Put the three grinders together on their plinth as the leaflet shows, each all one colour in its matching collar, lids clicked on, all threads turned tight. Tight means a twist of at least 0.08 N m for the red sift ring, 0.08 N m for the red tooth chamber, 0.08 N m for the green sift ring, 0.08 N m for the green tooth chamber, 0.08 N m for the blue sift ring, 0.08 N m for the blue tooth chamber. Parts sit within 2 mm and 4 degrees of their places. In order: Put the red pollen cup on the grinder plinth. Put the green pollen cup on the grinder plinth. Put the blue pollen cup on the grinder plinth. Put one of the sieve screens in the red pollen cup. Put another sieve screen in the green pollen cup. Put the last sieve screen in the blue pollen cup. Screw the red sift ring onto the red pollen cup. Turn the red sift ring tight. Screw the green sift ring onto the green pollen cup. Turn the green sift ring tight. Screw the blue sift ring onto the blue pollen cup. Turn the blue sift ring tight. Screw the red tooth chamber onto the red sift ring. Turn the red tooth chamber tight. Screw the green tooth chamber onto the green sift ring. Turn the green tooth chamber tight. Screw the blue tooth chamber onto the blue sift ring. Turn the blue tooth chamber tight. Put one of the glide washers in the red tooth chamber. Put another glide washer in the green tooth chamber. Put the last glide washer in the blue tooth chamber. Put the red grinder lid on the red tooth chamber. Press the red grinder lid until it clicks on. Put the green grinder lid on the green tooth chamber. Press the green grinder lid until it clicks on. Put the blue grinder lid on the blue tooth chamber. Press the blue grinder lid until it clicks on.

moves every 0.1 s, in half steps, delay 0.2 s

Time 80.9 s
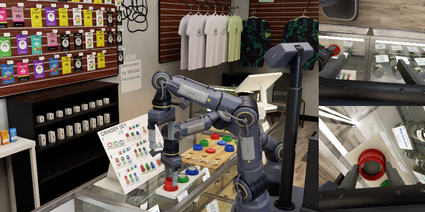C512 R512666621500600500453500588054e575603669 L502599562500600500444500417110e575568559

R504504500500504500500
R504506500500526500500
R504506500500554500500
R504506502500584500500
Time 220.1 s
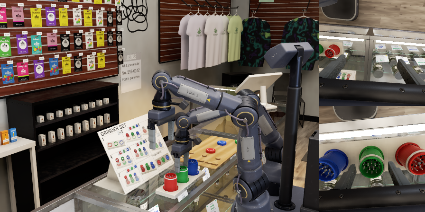C512 R525658642501600500445500417068e601579651 L502599562500600500444500417110e575568559

R507468526
R508486555
R512496593
R517498620e514486549
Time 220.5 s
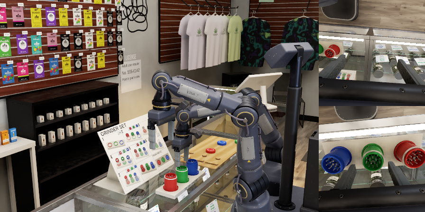C512 R526651644500600500445500417068e603577652 L502599562500600500444500417110e575568559

R520498635e514488554
R520502639e510492556
R520512639e502498559
R518526639e496504558
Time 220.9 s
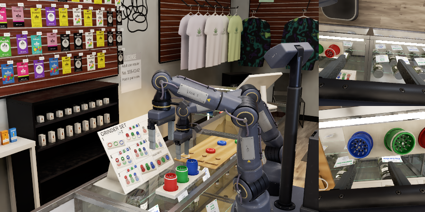C512 R528651666500600500445500417068e605574662 L502599562500600500444500417110e575568559

R518546639e487512558
R519560637e480518559
R519566632e476524557
R517558615
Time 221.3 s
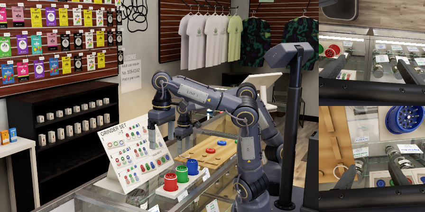C512 R532656695500600500445500417068e604575674 L502599562500600500444500417110e575568559

R512538580
R508518542
R505506516
R503500504
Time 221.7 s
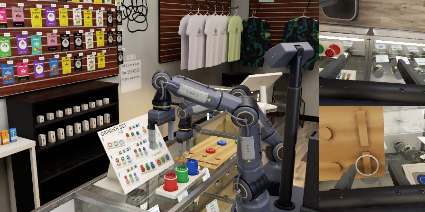C512 R535668718501600500445500417068e600580685 L502599562500600500444500417110e575568559

hold
hold
hold
hold
R502504501
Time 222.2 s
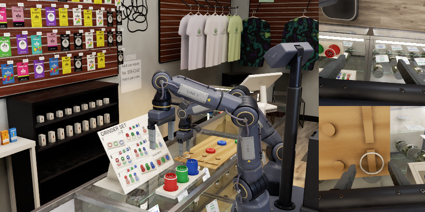C512 R535669720500600500445500417068e599580686 L502599562500600500444500417110e575568559

R502510501
R502514501
R503516499
R503514499
R503510499
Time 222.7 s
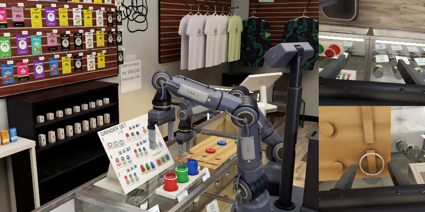C512 R535670720501600500445500417068e599581687 L502599562500600500444500417110e575568559

R504504502
hold
hold
hold
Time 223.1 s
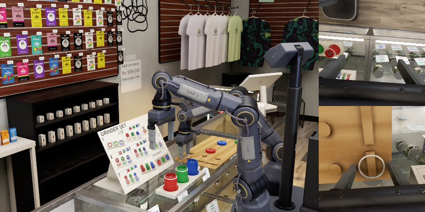C512 R535673720501600500445500417068e598582687 L502599562500600500444500417110e575568559

R503498499499500502486
hold
hold
hold
hold
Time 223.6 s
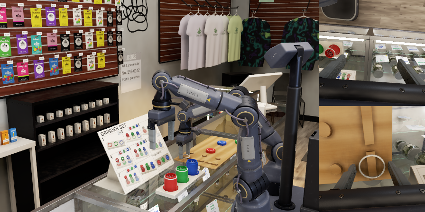C512 R535673720500600500445500417068e598581687 L502599562500600500444500417110e575568559

hold
R503494495
R503486486
R505462458
R510432422
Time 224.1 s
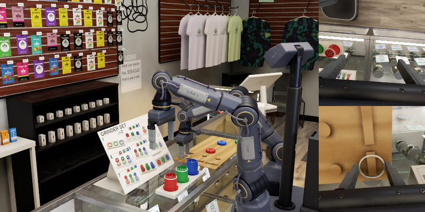C512 R535673720500600500445500417056e599581687 L502599562500600500444500417110e575568559

R512412390
R515406371
R513424361
R513458361
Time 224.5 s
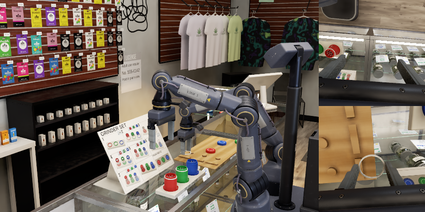C512 R536661705500600500445500417056e606575680 L502599562500600500444500417110e575568559

R514490368e519490443
R515508376e511494445
R512514403
R508510444
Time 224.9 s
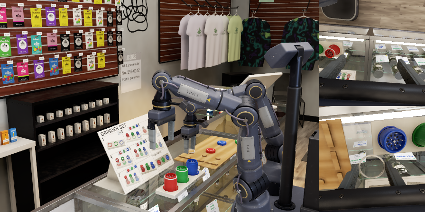C512 R538651677500600500445500417056e614570668 L502599562500600500444500417110e575568559

R504506473
hold
R503500499500500500500
R502498501
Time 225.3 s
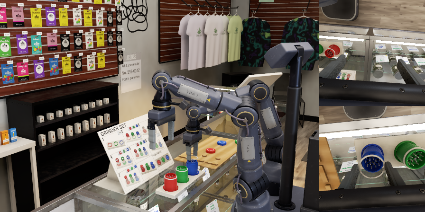C512 R540653663500600500445500417056e614570662 L502599562500600500444500417110e575568559

hold
R503502499
R504508502
R504512502
R502512501
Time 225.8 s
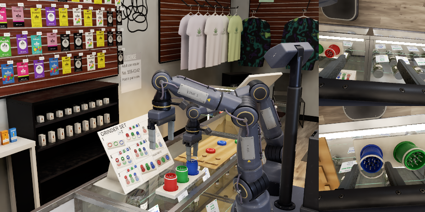C512 R539653663500600500445500417056e614570662 L502599562500600500444500417110e575568559

R503512499
R504514500
R504512502
R502510501
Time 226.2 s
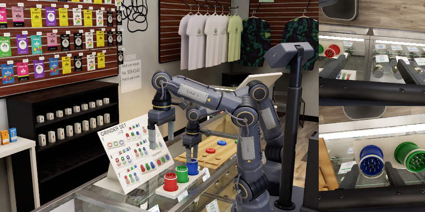C512 R539656663500600500445500417056e613570662 L502599562500600500444500417110e575568559

hold
hold
hold
R504500502500500500512
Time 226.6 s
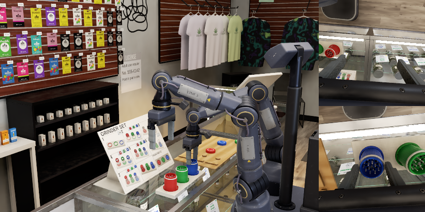C512 R539658663500600500445500417056e613570662 L502599562500600500444500417110e575568559

hold
hold
hold
hold
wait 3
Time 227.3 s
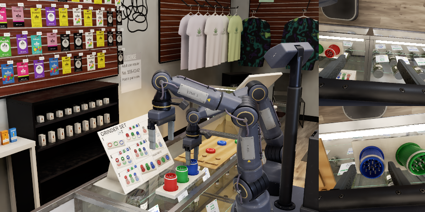C512 R540658663500600500445500417068e613570662 L502599562500600500444500417110e575568559

R503488499
R504474502
R508452515
R517436533
R532444567
R545462598
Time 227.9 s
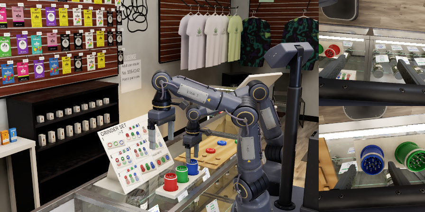C512 R540653664500600500445500417068e614570663 L502599562500600500444500417110e575568559

R553484618
R558494622
R558502622
R559508625e530498539
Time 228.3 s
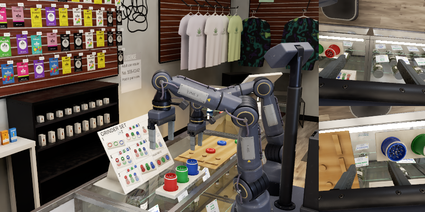C512 R548645682500600500445500417068e623566672 L502599562500600500444500417110e575568559

R558526627
R556546626
R557566624
R556574621
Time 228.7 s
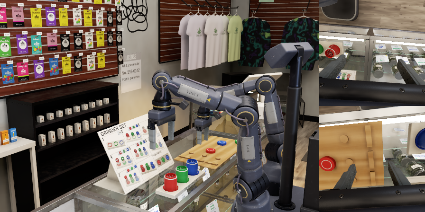C512 R559647707500600500445500417068e629566681 L502599562500600500444500417110e575568559

R551570613
R548560602
R533540572
R519520538
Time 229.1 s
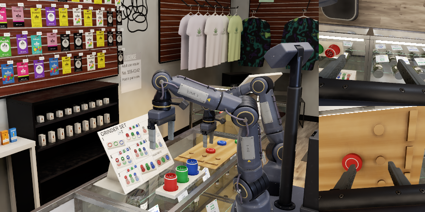C512 R570662732500600500445500417068e626569690 L502599562500600500444500417110e575568559

hold
R504500502
hold
hold
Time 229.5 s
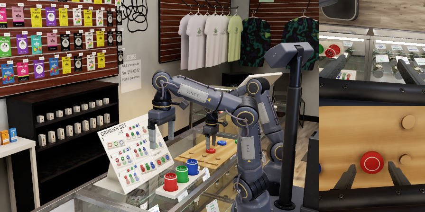C512 R574668742500600500445500417068e624571695 L502599562500600500444500417110e575568559

hold
hold
R501500498
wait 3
R502504501
R502512501
R501520498
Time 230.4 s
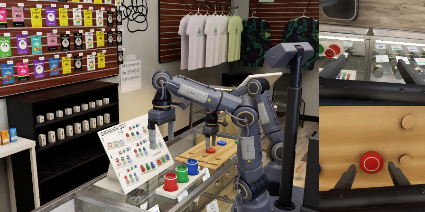C512 R574668742500600500445500417068e624571695 L502599562500600500444500417110e575568559

R501522498
R503518499
R502514501
hold
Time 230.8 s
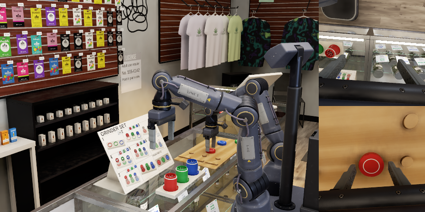C512 R574671742500600500445500417068e622572695 L502599562500600500444500417110e575568559

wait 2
R503498499500500500460
R503500499500500500460
R503500499500500500460
hold
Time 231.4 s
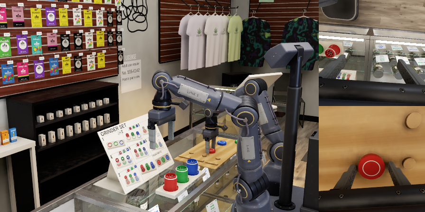C512 R574673742500600500445500417068e621572696 L502599562500600500444500417110e575568559

R503498499500500500460
R503498499500500500490
R501496498500500500490
R497490492500500500490
R491476478
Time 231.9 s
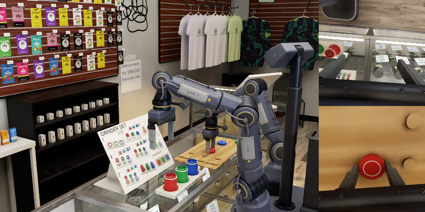C512 R574673742500600500445500417055e621572696 L502599562500600500444500417110e575568559

R475448447e515482465
R458422414e522478451
R445406390e526478448
R441408381e520484452
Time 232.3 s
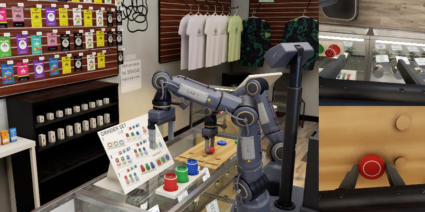C512 R571668737500600500445500417055e623571692 L502599562500600500444500417110e575568559

R439430376e503490454
R439458376e484496456
R437482375e471500454
R437494375e463504453
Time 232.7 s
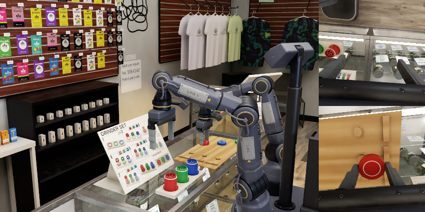C512 R559651713500600501445501417055e627567682 L502599562500600500444500417110e575568559

R439500376499500502500e458508450
R439500376e455514447
R440500379e451518445
R437498375
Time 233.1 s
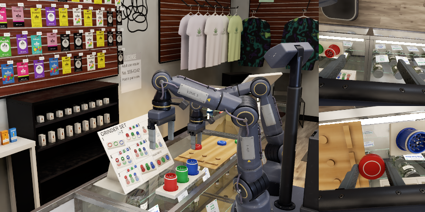C512 R546649688501600500445501417055e619568672 L502599562500600500444500417110e575568559

R438498378
R439498376
R440500379
R441500381
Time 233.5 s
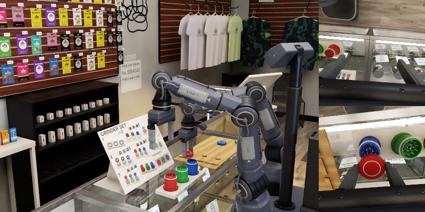C512 R532649662500600500445501417055e609572660 L502599562500600500444500417110e575568559

R441500381
R442502382
R455506406
R467510432
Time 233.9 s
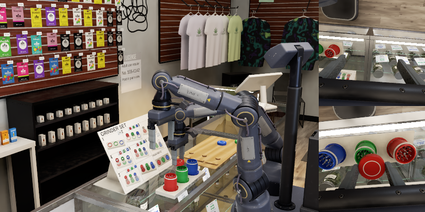C512 R519649637500600500445501417055e597582648 L502599562500600500444500417110e575568559

R482508464
R494506486
hold
hold
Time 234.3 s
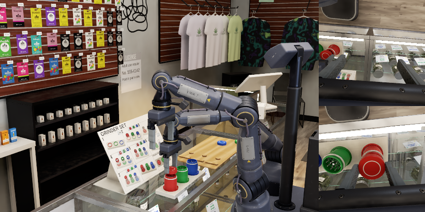C512 R512651621500600500445500417055e588593641 L502599562500600500444500417110e575568559

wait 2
R504498502
R505498503
hold
R504498502
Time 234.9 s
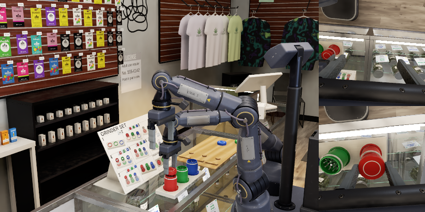C512 R511651621500600500445500417055e588593641 L502599562500600500444500417110e575568559

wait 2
R504504502
R504508502
R504512500
R504512500
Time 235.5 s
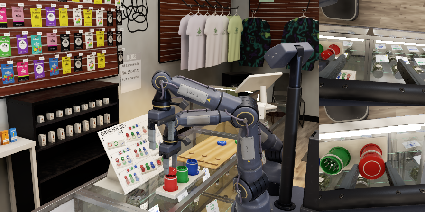C512 R511652621500600500445500417055e588593641 L502599562500600500444500417110e575568559

R504512500
R504510502
R504508502
R502506501
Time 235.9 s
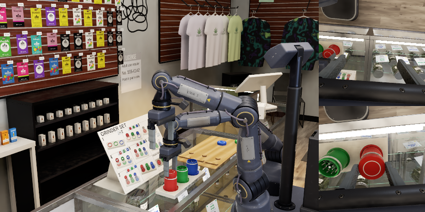C512 R512655621500600500445500417055e588593641 L502599562500600500444500417110e575568559

hold
hold
R504508502
R504516502
R504522502
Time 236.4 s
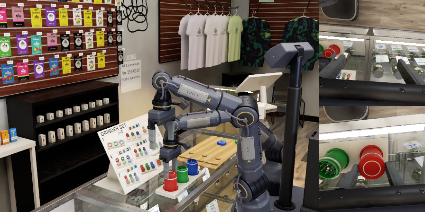C512 R512656621500600500445500417055e588593641 L502599562500600500444500417110e575568559

R502528501
R504528502
hold
hold
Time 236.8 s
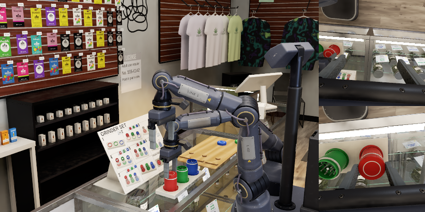C512 R512657621499600500445499417056e588593641 L502599562500600500444500417110e575568559

hold
R504510502501500498513
R504502502
R504500502
R504496502
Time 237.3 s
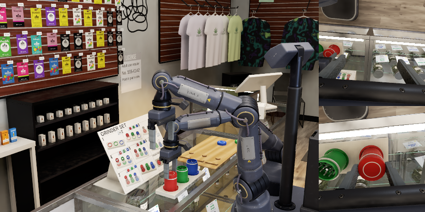C512 R512657621499600500445500417055e588593641 L502599562500600500444500417110e575568559

R504486500
R504478500
R503476499
R502480501
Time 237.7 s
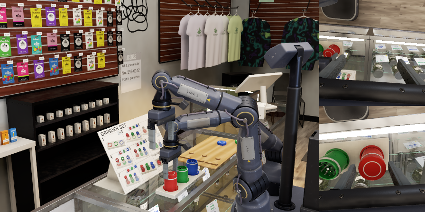C512 R512656621500600500445500417068e588593641 L502599562500600500444500417110e575568559

R502488501
R504494502
hold
hold
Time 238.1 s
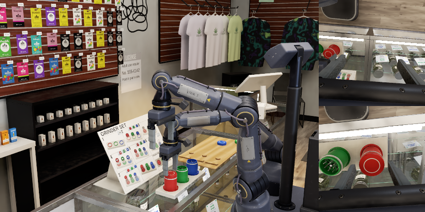C512 R512653621500600500445500417068e588593641 L502599562500600500444500417110e575568559

R503498499500500500460
hold
hold
hold
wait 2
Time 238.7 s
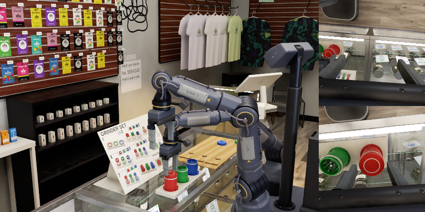C512 R512653621500600500445500417056e588593641 L502599562500600500444500417110e575568559

hold
hold
R504500502
R504506502
R504512502e500504491
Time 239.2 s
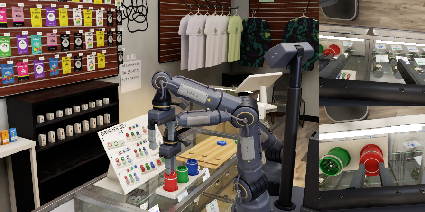C512 R512653621500600500445500417028e588593641 L502599562500600500444500417110e575568559

R503516499
R503518499
R503526499
R503532499
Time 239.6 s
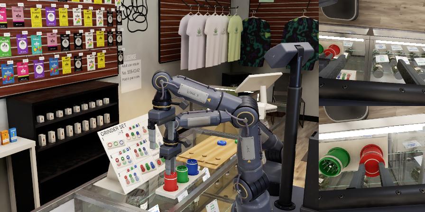C512 R512654621500600500445500417028e588593640 L502599562500600500444500417110e575568559

hold
hold
hold
hold
R502516501
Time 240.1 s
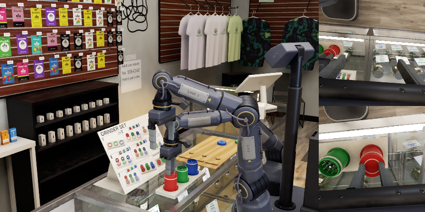C512 R512654621499600500445500417028e588593640 L502599562500600500444500417110e575568559

R502504501
R502492501
R503484499
R504482500
hold
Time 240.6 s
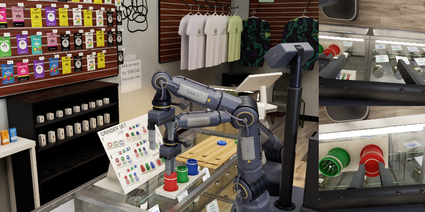C512 R512654621500600500445501417028e588594640 L501599562500600500444500417110e575568559

hold
hold
R504494502500500500540
R507488508
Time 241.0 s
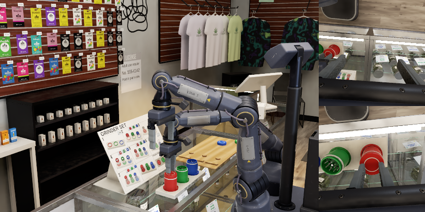C512 R512652621500600500445500417028e588593640 L502599562500600500444500417110e575568559

R523482529
R541482556
R561486584
R576494604
